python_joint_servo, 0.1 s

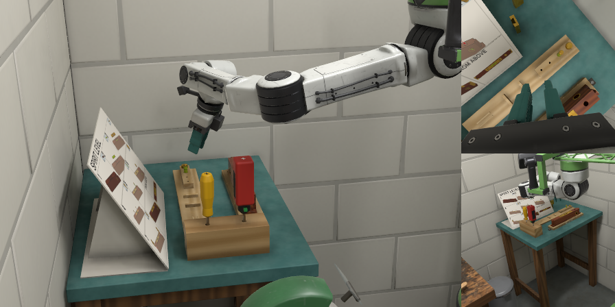R joints -2 79 90 84 -70 -67 139, 759 -427 949, 20 -34 -92, -69 -72 12, 24. Torso joints 448. Base. Camera 1261 1165 1549, -33 -88 -35, -93 36 -3
arm.servo_j([-0.042, 1.384, 1.575, 1.472, -1.223, -1.176, 2.419])
arm.gripper.move(0.024)
torso.move(0.448)
base.move(0.000, 0.000, 0.000)

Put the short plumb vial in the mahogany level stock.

arm.servo_j([0.068, 1.362, 1.594, 1.380, -1.118, -1.069, 2.443])
torso.move(0.447)
